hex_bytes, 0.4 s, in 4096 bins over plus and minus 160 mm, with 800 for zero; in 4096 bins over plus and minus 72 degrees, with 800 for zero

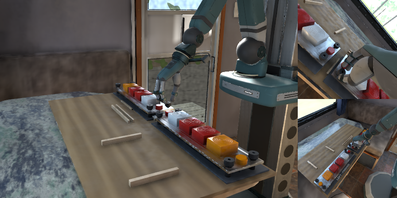R 68 290 928, 0 100 0, -86 0 -51, 20, tips 16 28 124, 24 63 125, 7 63 125. Base. Camera 681, 0 30 95, 100 0 0

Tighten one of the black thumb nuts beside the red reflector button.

79C80977B8A2667584ACF8017C9800800844800800841802800800800
